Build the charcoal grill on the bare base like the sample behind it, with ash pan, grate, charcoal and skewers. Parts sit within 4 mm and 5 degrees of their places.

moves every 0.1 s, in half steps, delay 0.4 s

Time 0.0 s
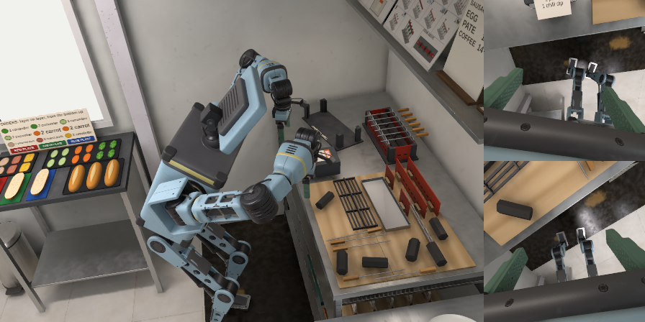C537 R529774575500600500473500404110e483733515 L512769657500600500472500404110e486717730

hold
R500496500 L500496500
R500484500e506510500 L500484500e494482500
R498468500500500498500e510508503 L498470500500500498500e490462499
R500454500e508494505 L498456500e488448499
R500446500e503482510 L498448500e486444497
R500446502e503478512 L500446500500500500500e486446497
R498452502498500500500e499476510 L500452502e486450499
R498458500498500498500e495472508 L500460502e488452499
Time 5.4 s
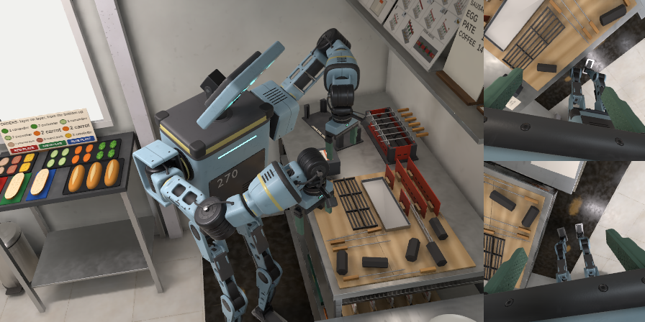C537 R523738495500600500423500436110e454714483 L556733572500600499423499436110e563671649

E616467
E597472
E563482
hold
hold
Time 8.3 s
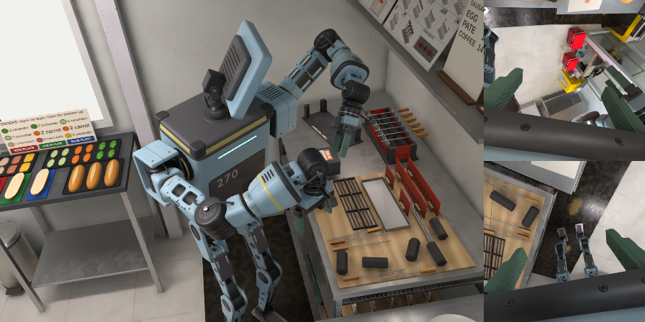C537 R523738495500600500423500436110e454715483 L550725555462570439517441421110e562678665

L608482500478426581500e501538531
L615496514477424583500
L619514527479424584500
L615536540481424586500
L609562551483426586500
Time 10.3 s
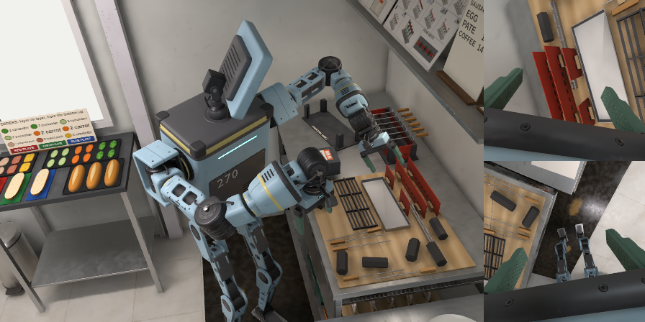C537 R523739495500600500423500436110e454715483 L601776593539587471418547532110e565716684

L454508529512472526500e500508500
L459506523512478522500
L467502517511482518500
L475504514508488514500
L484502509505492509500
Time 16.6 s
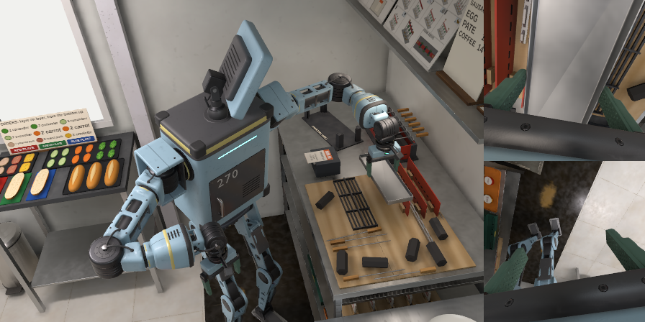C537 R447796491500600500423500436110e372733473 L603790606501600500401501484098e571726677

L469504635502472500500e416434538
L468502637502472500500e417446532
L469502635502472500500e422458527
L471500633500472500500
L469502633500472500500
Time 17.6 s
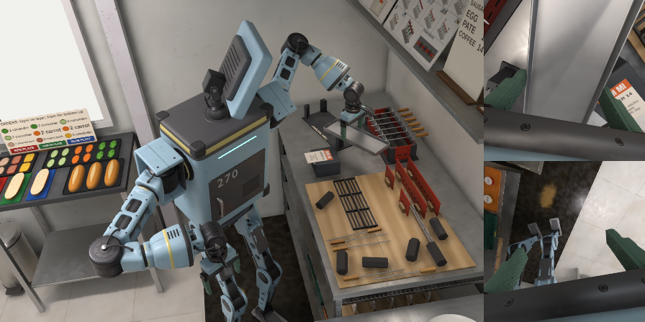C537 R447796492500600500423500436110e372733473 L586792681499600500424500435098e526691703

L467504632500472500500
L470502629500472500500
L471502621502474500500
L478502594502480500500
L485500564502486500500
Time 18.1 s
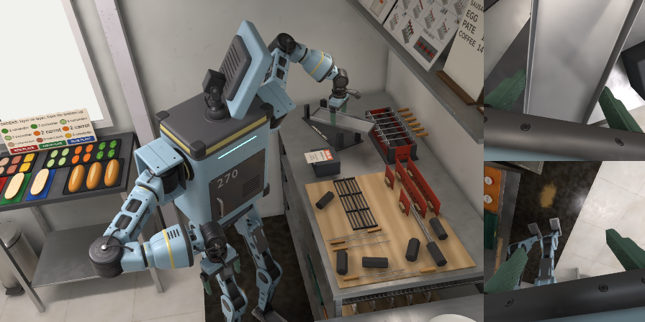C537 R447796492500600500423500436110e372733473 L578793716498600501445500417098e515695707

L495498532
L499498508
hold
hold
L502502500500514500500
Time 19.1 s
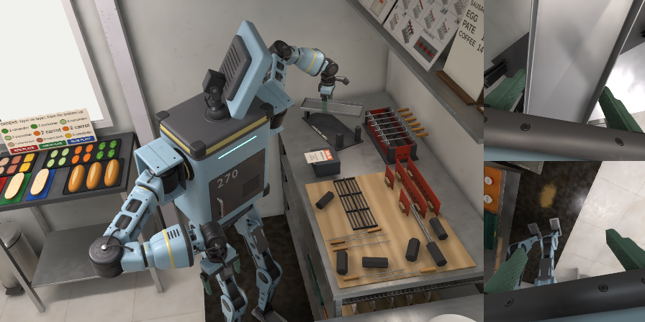C537 R447796492500600500423500436110e372733473 L573795742498600501455500411098e513704711

L506516501498550500500
L504514503500542500500
L504514503500530500500
L502516500500518500500
L502518498500508500500
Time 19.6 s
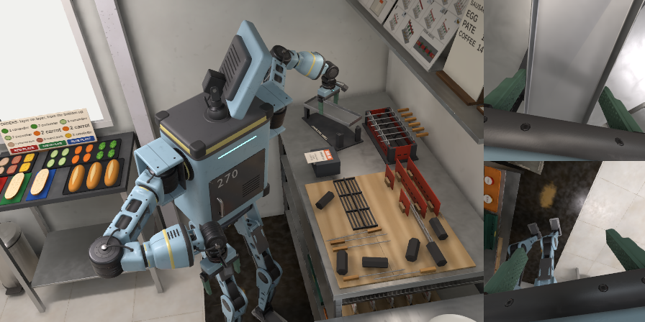C537 R447796492500600500423500436110e372733473 L574800743500600501417500444098e512710712

L500516498
L500510500
hold
hold
hold
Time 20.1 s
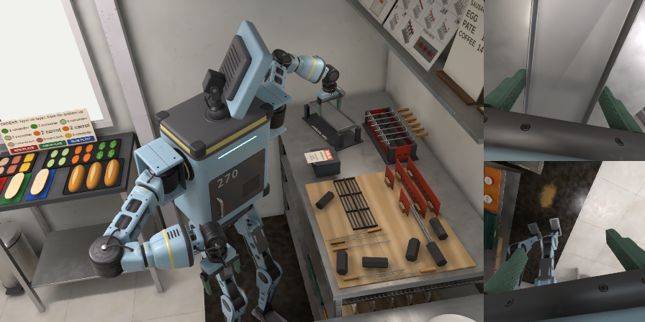C537 R447796492500600500423500436110e372733473 L575804743500600501408500462098e513714713

L500494500
L500492500
L498494502
L497496504
L498500502
L500502500498502500500
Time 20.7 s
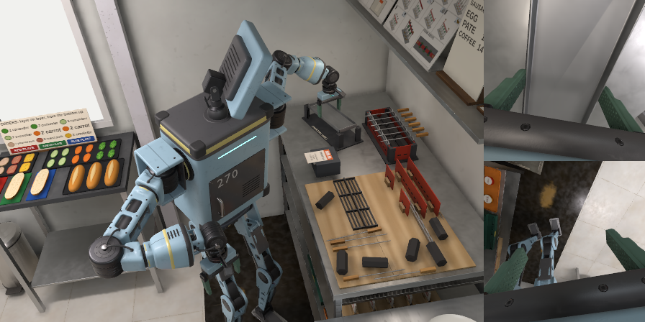C537 R447796492500600500423500436110e372733473 L575805743500600501408500462098e513714712

L500504500
L500502502
hold
L500500500
hold
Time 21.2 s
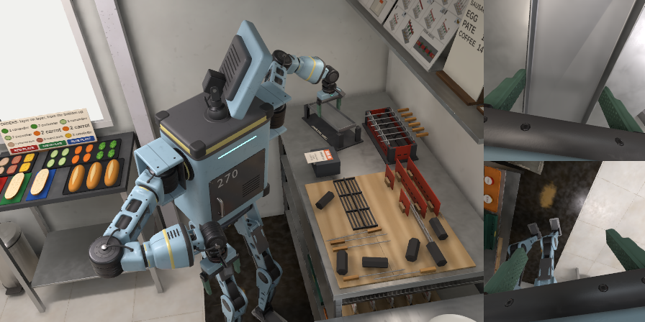C537 R447796492500600500423500436110e372733473 L575805744500600501407500462098e513714713

hold
L500516500
L500536500
L500552498
L500554500
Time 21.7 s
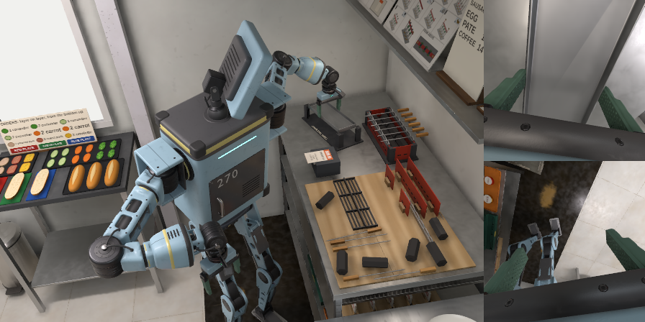C537 R447796492500600500423500436110e372733473 L575806744500600501407500463098e513715713

L500550498
L498540500
L498528500
L500518500
hold
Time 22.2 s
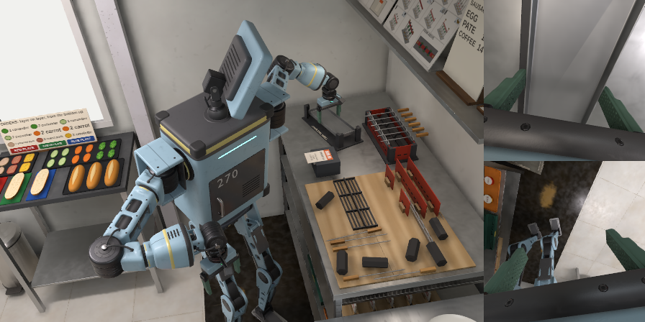C537 R447796492500600500423500436110e372733473 L575816744500600500407500463098e516722713

hold
hold
L500502500500500500510
hold
hold
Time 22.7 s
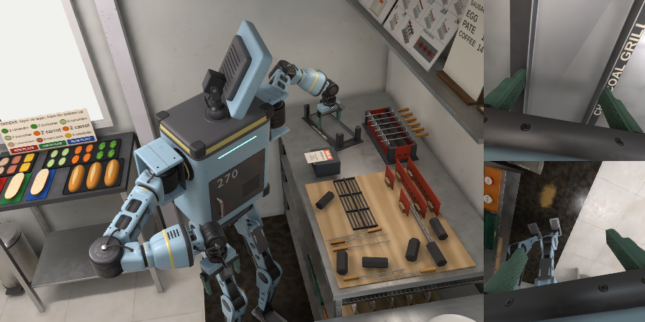C537 R447796492500600500423500436110e372733473 L575823744500600501407500462098e517727712

hold
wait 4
L500472498
L501444494500500500497e489452502
L501422480
L503416462500502500494
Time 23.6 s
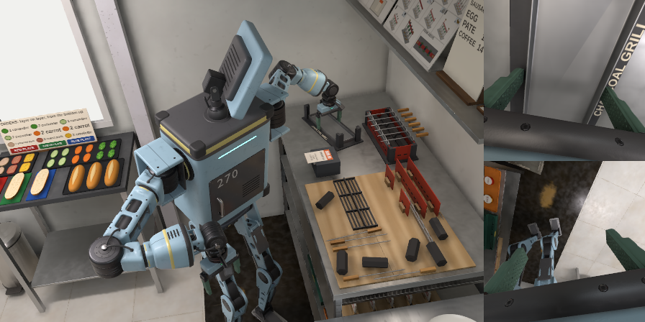C537 R447796492500600500423500436110e372733473 L575823744500600501407500463108e517727712

L505424438500504500500
L507440414498506500493
L510462394498506500500
L511480380498506500491
L510492372500508500500
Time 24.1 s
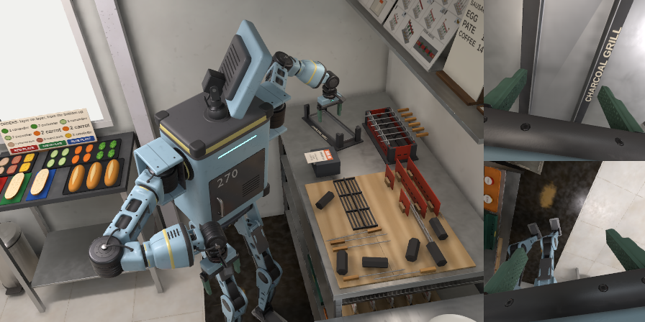C537 R447796492500600500423500436110e372733473 L575806738500600501407501463099e512710712

L510500370498508500492
L513504368498508500500
L511504368498508500492
L509502368498508500500e549498486
L509502368498508502492e555508487
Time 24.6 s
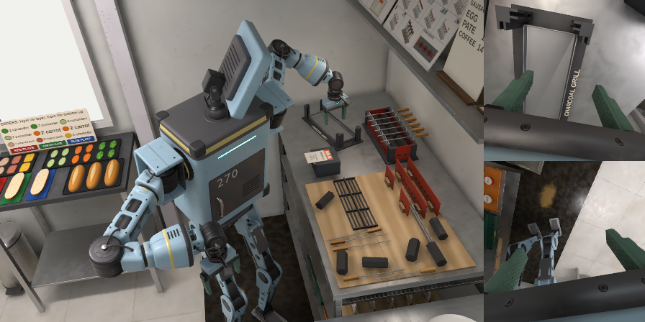C537 R447796492500600500423500436110e372733473 L577799711500600502405501469083e513700710

L506504369500508502500e564516485
L504504369500508500491e568522481
L502504368498508500500e573530476
L501504368498506500492e578540471
L499504368500506500500e583550468
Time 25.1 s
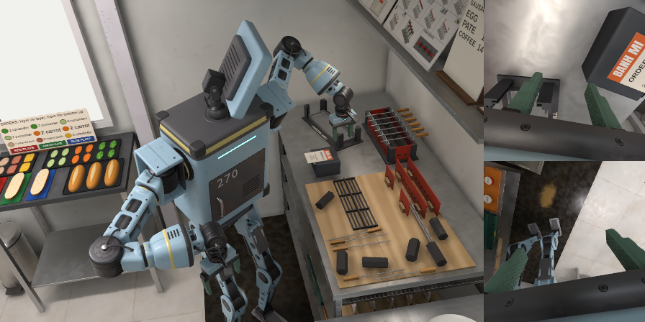C537 R447796492500600500423500436110e372733473 L579799672500600501403500477058e529698705

L497502367500508500493
L495502367498508500500
L492508369498508500492
L492512373500508500500
L492516383500506500500
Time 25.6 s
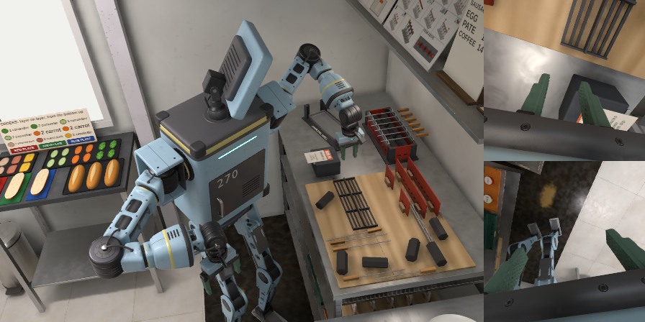C537 R447796492500600500423500436110e373733473 L579800641500600501401500483041e546707699

L493522413498504500500
L495526448
L496518479500502500500
L499506496500502500497
hold
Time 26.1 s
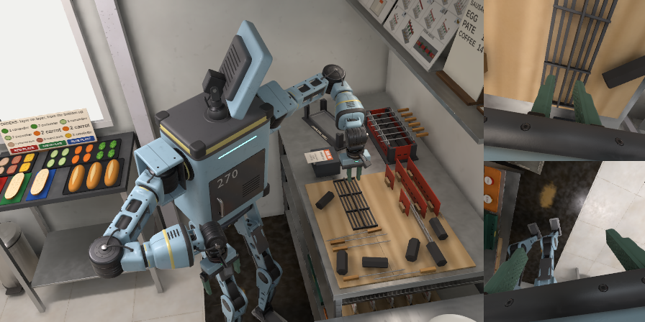C537 R447796492500600500423500436110e372733473 L577803604500600500400500490026e570728677

hold
L500500500
hold
hold
L500518498
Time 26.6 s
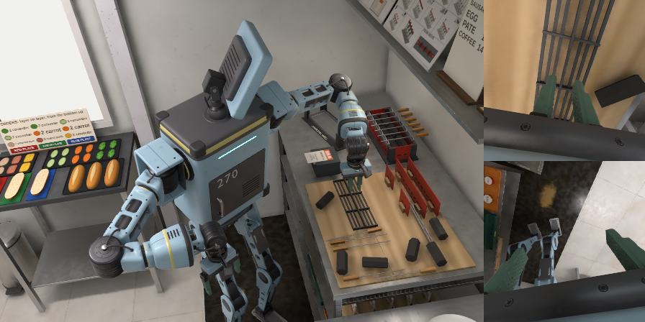C537 R447796492500600500423500436110e372733473 L576806600500600500400500491023e572730674

L500540498
L500558498
L501566496
L498558498
L498540500
L500520500
hold
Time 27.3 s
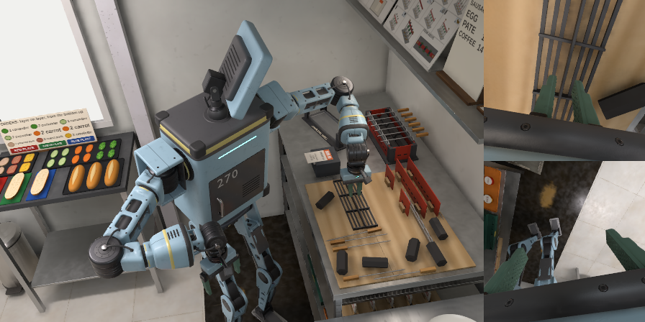C537 R447796492500600500423500436110e372733473 L576817599500600500400500491023e573734671

hold
L500500500500500500477
hold
hold
hold
hold
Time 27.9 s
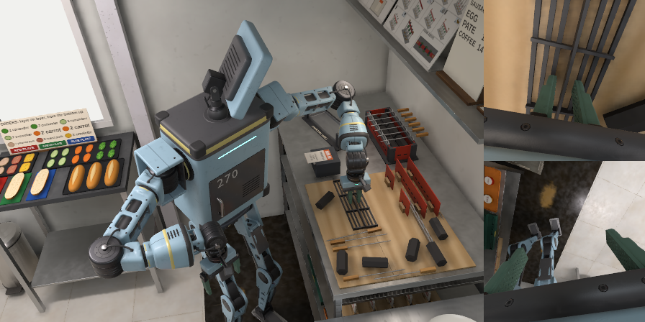C537 R447796492500600500423500436110e372733473 L576822599500600500400500491023e574737670

hold
L500472500
L500442500
L502416498
L501404504500498500500
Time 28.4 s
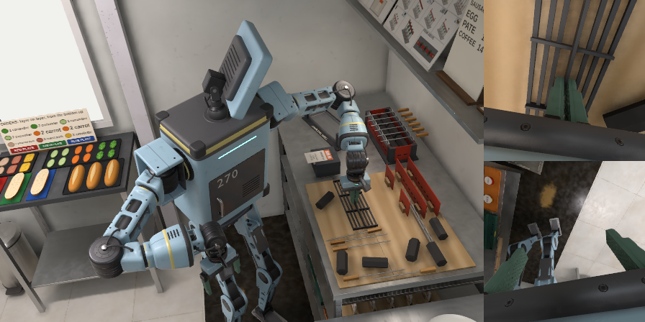C537 R447796492500600500423500436110e372733473 L576822599500600500400500491004e574737670

L503408531500492500500
L505424564500486500500
L509452601500478500500e435430584
L511476624500474500500e418428585
L511490634500472500500e407430581
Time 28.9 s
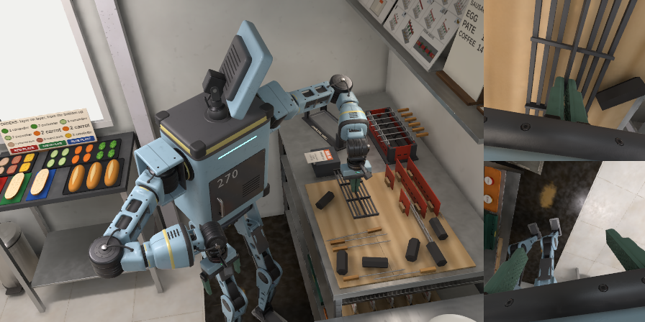C537 R447796492500600500423500436110e372733473 L576802601500600500401500489004e571728676

L511492634502470498500
L507490633502470498500
L505490635502470500500
L503490636502470500500
L499490636502470500500e416466528
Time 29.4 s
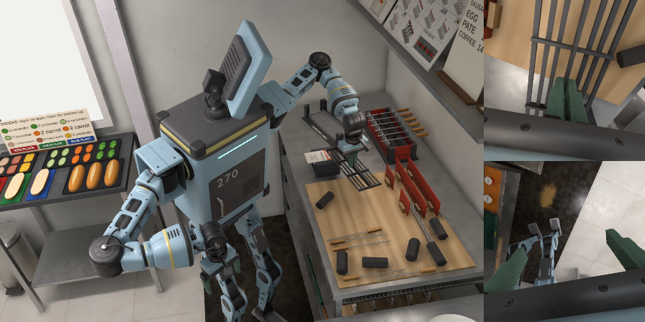C537 R447796492500600500423500436110e372733473 L579796633500600500406500466004e549710697

L497490633502470500500e421478523
L496490631500470498500e428484518
L493490633502472498500e437488513
L493488635502470500500e445496511
L493490635502470500500
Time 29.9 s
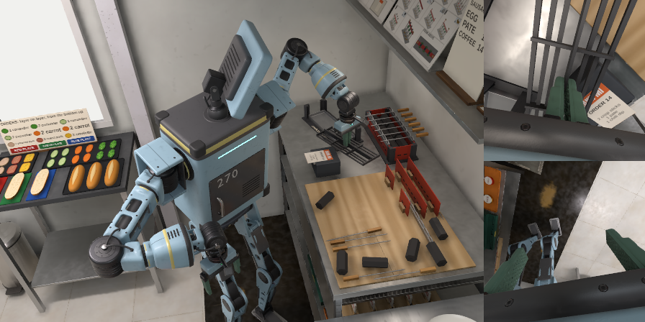C537 R447796492500600500423500436110e372733473 L580795665500600500417500444004e530699705

L491490634500470500500
L489490632502470500500
L489490632502470500500
L492492629502472498500
L492498618502474498500
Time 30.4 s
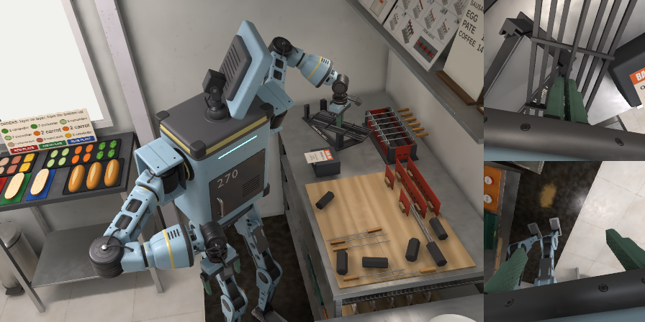C537 R447796492500600500423500436110e372733473 L579794705500600500438500422004e512698709

L496512584502480500500
L498524548502490500500
L501518518502496500500
hold
hold
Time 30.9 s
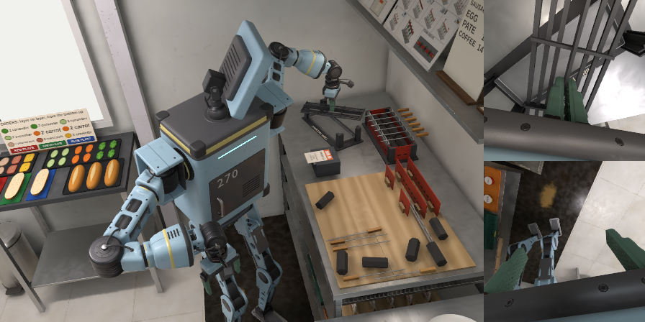C537 R447796492500600500423500436110e372733473 L577795736500600500459501409004e511706711

hold
hold
hold
L498496500498514500500
L498496500498528500500
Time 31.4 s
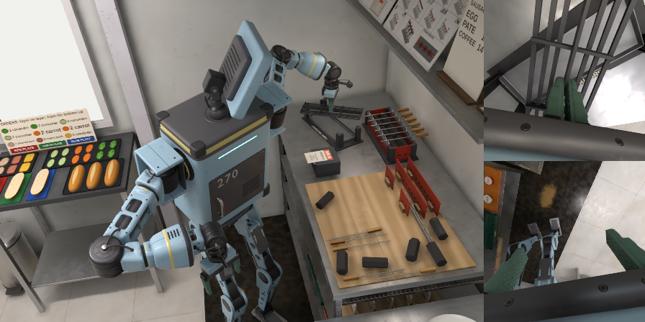C537 R447796492500600500423500436110e372733473 L577798739500600501461501408004e513708712

L500496500500542500500
L500496500500552500500
L500498498500554500500
L498500500500550500500
L498500500500546502500
L498502500500542502500
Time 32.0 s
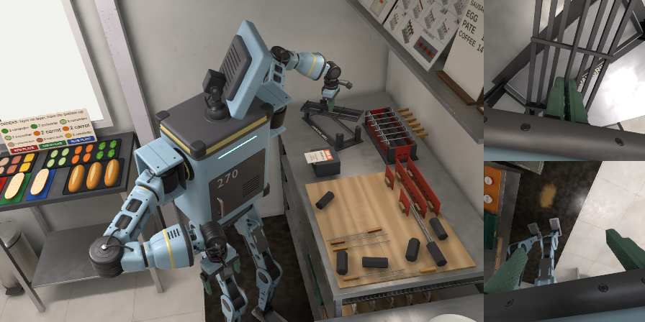C537 R447796492500600500423500436110e372733473 L577798739501600501444501417004e512709712

L500506500500534500500
L500512500500524500500
L500518498500512500500
L500520498
L498518498
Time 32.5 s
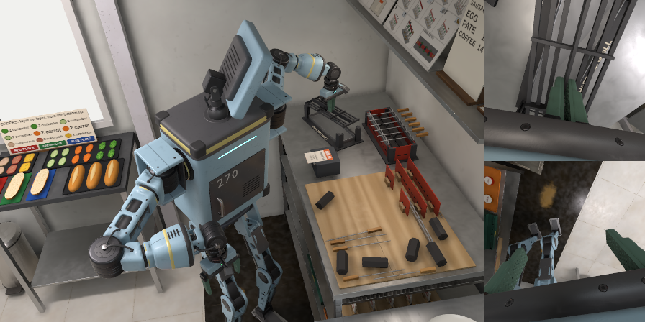C537 R447796492500600500423500436110e372733473 L577799739500600500411500454004e510713713

L498514500
hold
hold
hold
hold
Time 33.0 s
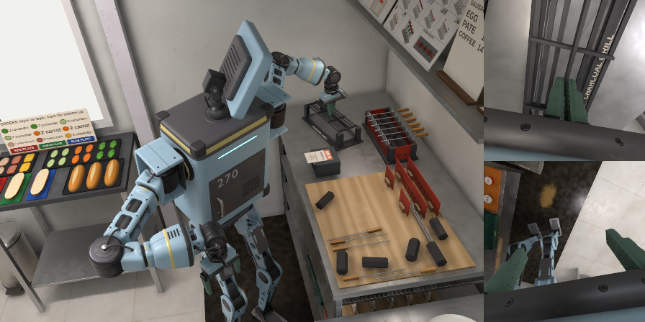C537 R447796492500600500423500436110e372733473 L577804739500600500408500462004e511716713

L500496500500502500500
L498496500
hold
hold
hold
L500516498
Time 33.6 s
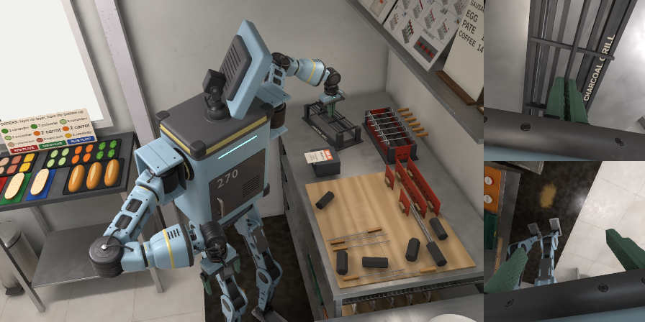C537 R447796492500600500423500436110e372733473 L577806739501600500407501462004e511717713

L500536498
L500546498
L500544500
L498532500
L498518498
hold
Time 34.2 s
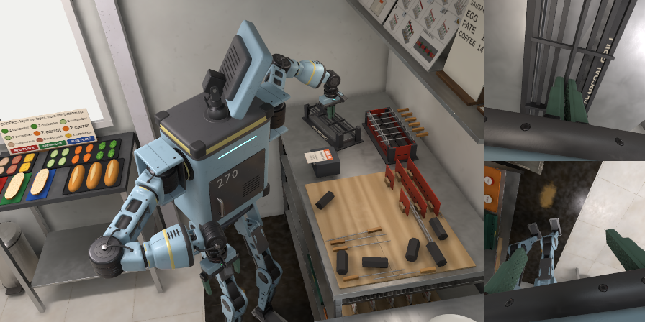C537 R447796492500600500423500436110e372733473 L577810739501600500407501462004e512719713

L500498500
hold
hold
L500496500
hold
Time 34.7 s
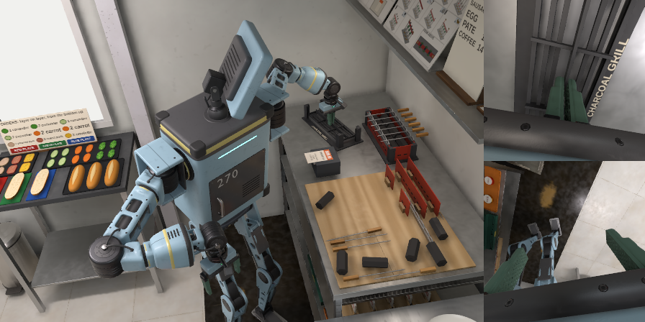C537 R447796492500600500423500436110e372733473 L577818739501600500407501462004e514724713

hold
hold
L500500500500500500512
hold
hold
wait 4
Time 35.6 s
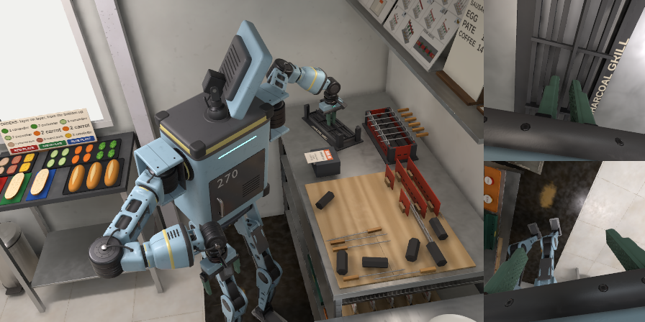C537 R447796492500600500423500436110e372733473 L577818739501600500407501462016e514724713

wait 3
L500478500
L500452500
L500430500
L500422498
L500430498
L500448500
L502474500
hold
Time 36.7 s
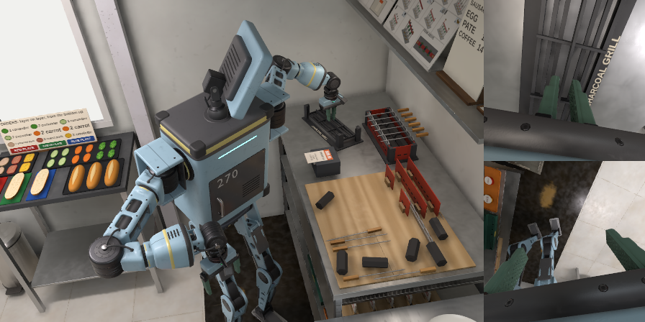C537 R447796492500600500423500436110e372733473 L577807739501600500407501462016e511717713

hold
hold
B500500499
B501500493
B502499480
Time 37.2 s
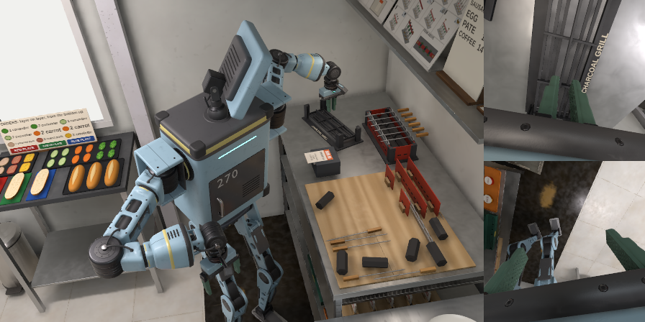C537 R447796492500600500423500436110e372733473 L577798739500600500407500462016e510713713

B503499466
B504498453
B506498442
B507498433
B507497428
B507497426
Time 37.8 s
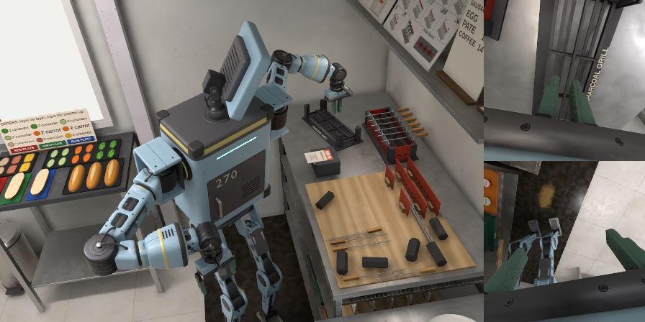C537 R440796491500600500419500441110e362733480 L587798728501600500405500469016e521713706

B507497426
B506497429
B506497435
B505498445
B504499457
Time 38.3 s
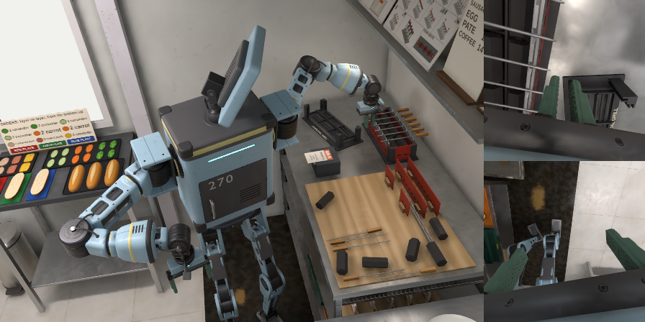C537 R415796494500600500407500464110e337733503 L619798685500600500400500494016e549713679

B503499469
B501499483
hold
hold
hold
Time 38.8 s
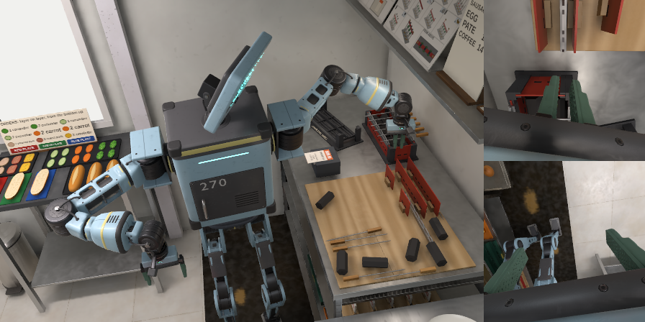C537 R396796500500600500401500484110e322733524 L635798645500600500401500515016e565713656

hold
hold
hold
hold
L502502473500486500507
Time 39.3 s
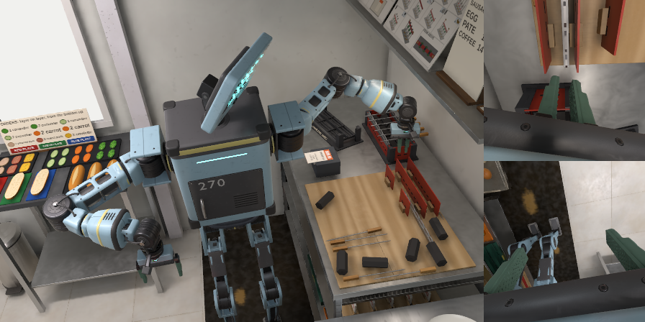C537 R395796501500600500401500486110e322733525 L636798642500600500401500517016e565713656

L507502443500468500519
L511502409500450500500
L511504390500438500512
L510506377500432500500
L512504374499430498513
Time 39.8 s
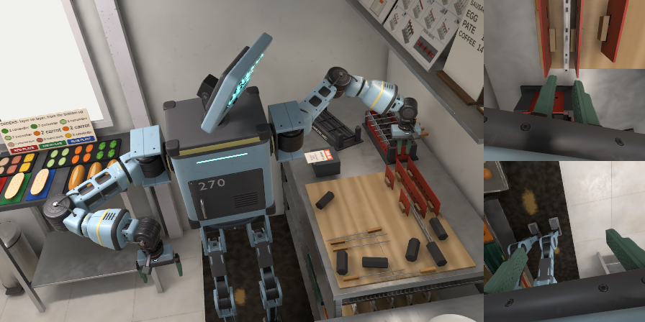C537 R395796501500600500401500486110e322733525 L636798636500600500400500506035e567712654

L512504376499430498500
L512504376499430498512
L512504374500430500500
L512504374500428500513
L514506376499428498500
